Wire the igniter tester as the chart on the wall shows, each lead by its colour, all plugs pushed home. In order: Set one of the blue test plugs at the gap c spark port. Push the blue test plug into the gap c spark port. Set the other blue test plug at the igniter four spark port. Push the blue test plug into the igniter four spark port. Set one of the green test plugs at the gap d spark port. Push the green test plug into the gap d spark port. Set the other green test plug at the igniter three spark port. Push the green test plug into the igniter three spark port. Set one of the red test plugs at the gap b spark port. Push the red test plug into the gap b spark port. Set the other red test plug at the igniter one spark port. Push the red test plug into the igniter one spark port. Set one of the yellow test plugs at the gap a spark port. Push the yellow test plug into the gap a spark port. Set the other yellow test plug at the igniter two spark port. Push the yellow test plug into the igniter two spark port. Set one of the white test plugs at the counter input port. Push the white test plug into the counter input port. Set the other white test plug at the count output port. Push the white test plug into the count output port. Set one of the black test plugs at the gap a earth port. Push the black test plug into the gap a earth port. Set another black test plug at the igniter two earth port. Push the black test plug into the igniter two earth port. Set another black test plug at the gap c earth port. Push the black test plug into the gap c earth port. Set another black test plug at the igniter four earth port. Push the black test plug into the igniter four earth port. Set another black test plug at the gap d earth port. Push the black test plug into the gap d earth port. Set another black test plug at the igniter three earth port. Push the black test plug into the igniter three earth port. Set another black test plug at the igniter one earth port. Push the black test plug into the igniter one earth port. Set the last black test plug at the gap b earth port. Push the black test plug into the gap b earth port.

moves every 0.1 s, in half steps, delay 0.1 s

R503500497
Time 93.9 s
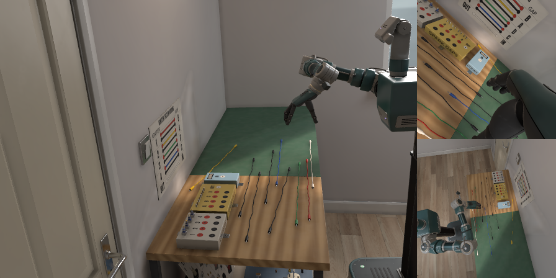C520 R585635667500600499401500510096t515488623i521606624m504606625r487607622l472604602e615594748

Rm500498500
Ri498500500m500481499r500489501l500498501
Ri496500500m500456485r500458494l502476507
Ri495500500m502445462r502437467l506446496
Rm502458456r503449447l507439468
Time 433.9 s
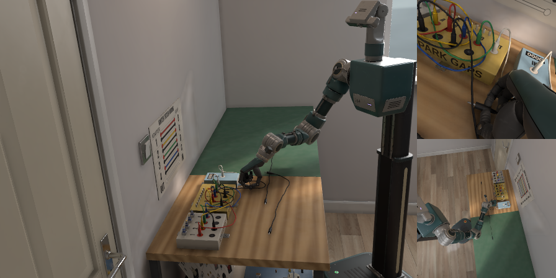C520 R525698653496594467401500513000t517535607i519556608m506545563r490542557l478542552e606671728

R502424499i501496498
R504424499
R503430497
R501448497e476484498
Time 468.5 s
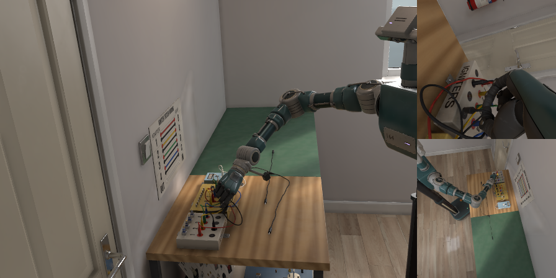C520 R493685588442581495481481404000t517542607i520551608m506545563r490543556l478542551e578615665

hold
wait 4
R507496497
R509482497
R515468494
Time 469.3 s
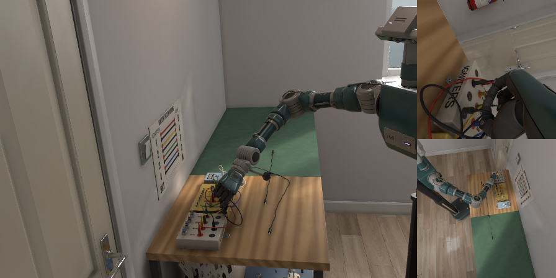C520 R493684588442581495481481404000t517542607i520551608m506545563r490543556l478542551e578614665

R522456492
R533454490
R544454488
R551462487
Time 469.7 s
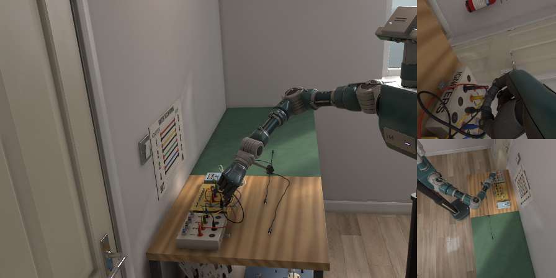C520 R499675587441581495481481404000t517542607i520551608m506545563r490543556l478542551e582613669

R537478490
hold
R505500496
hold
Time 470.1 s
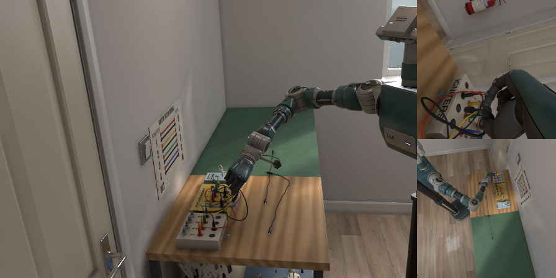C520 R503672586441581495481481404000t517542607i520551608m506545563r490543556l478542551e584612671

hold
hold
hold
R504500499
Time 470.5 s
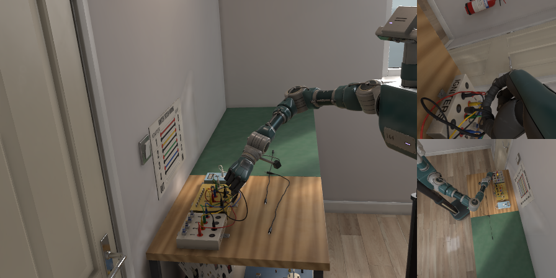C520 R503672586441581495481481404000t517542607i520551608m506545563r490543556l478542551e584612671

hold
R504500499
hold
hold
hold
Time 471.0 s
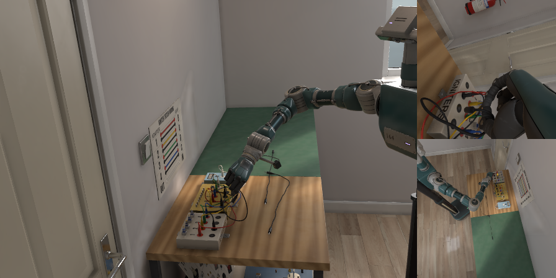C520 R503672586441581495481481404000t517542607i520551608m506545563r490543556l478542551e584612671

hold
hold
hold
hold
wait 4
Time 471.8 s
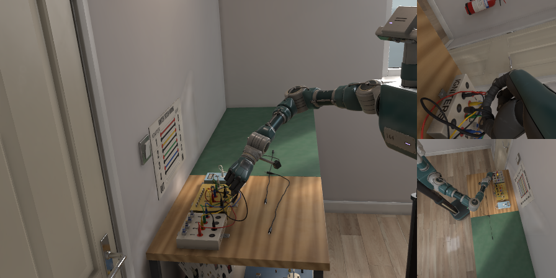C520 R503672586441581495481481404000t517542607i520551608m506545563r490543556l478542551e584612671

hold
hold
hold
hold
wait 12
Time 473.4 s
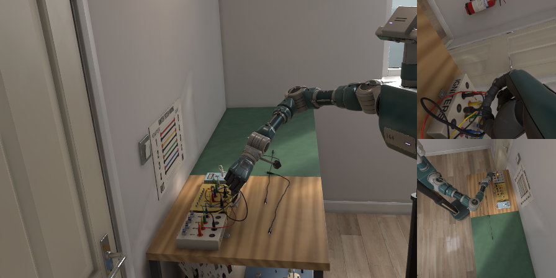C520 R503672586441581495481481404000t517542607i520551608m506545563r490543556l478542551e584612671

hold
hold
hold
hold
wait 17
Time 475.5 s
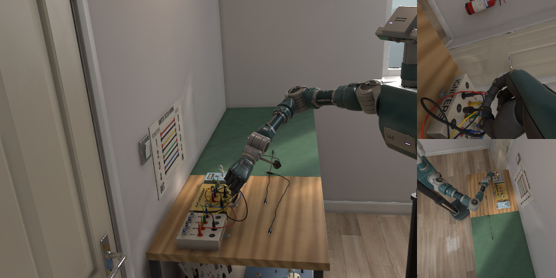C520 R503672586441581495481481404000t517542607i520551608m506545563r490543556l478542551e584612671

hold
hold
hold
hold
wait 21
